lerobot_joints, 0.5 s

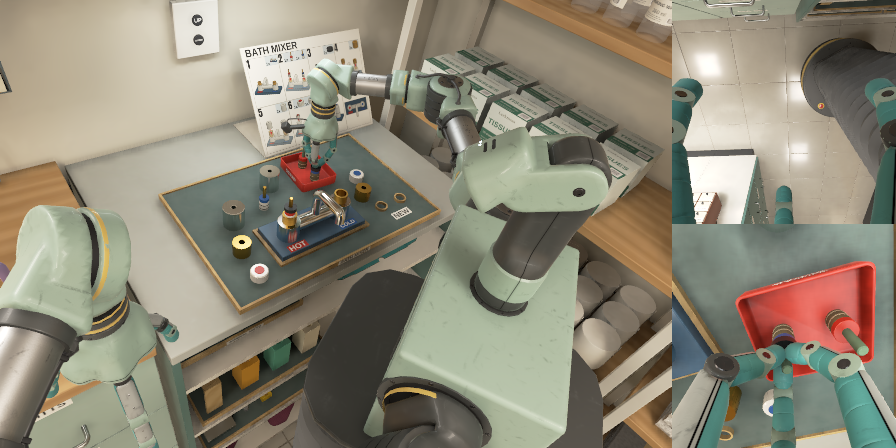R joints 99 68 -108 80 -115 98 -122, 484 -520 78, 0 -1 -100, 23 -97 0, 2, tips 0 -7 145, 9 5 146, -9 4 146. L joints 116 54 -88 121 -110 126 -64, 379 246 271, 0 0 -100, 0 -100 0, 142, tips 0 82 147, 71 -41 147, -71 -41 147. Torso joints 373. Base. Camera 115 401 818, 21 -69 -69, -90 -42 14
{"right_j1.pos": 99.3, "right_j2.pos": 67.6, "right_j3.pos": -107.7, "right_j4.pos": 80.0, "right_j5.pos": -115.3, "right_j6.pos": 98.2, "right_j7.pos": -121.9, "right_grip.pos": 2, "right_thumb_x.pos": 0.0, "right_thumb_y.pos": -7.0, "right_thumb_z.pos": 145.3, "right_index_x.pos": 8.7, "right_index_y.pos": 4.9, "right_index_z.pos": 146.3, "right_middle_x.pos": -9.2, "right_middle_y.pos": 4.4, "right_middle_z.pos": 145.8, "left_j1.pos": 115.7, "left_j2.pos": 53.5, "left_j3.pos": -88.0, "left_j4.pos": 121.0, "left_j5.pos": -109.5, "left_j6.pos": 126.1, "left_j7.pos": -64.3, "left_grip.pos": 100, "left_thumb_x.pos": 0.0, "left_thumb_y.pos": 82.0, "left_thumb_z.pos": 146.6, "left_index_x.pos": 71.1, "left_index_y.pos": -41.1, "left_index_z.pos": 146.5, "left_middle_x.pos": -71.1, "left_middle_y.pos": -41.0, "left_middle_z.pos": 146.5, "t1.pos": 372.8, "forward.pos": 0.0, "left.pos": 0.0, "turn_left.pos": 0.0}

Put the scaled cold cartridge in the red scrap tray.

{"right_j1.pos": 99.3, "right_j2.pos": 67.8, "right_j3.pos": -107.6, "right_j4.pos": 80.0, "right_j5.pos": -115.1, "right_j6.pos": 98.1, "right_j7.pos": -122.6, "right_grip.pos": 2, "right_thumb_x.pos": 0.0, "right_thumb_y.pos": -8.7, "right_thumb_z.pos": 145.4, "right_index_x.pos": 10.3, "right_index_y.pos": 5.5, "right_index_z.pos": 146.4, "right_middle_x.pos": -10.9, "right_middle_y.pos": 5.2, "right_middle_z.pos": 145.9, "left_j1.pos": 115.7, "left_j2.pos": 53.5, "left_j3.pos": -88.1, "left_j4.pos": 121.0, "left_j5.pos": -109.5, "left_j6.pos": 126.1, "left_j7.pos": -64.3, "left_grip.pos": 100, "left_thumb_x.pos": 0.0, "left_thumb_y.pos": 82.0, "left_thumb_z.pos": 146.6, "left_index_x.pos": 71.1, "left_index_y.pos": -41.1, "left_index_z.pos": 146.5, "left_middle_x.pos": -71.1, "left_middle_y.pos": -41.0, "left_middle_z.pos": 146.5, "t1.pos": 372.8, "forward.pos": 0.0, "left.pos": 0.0, "turn_left.pos": 0.0}
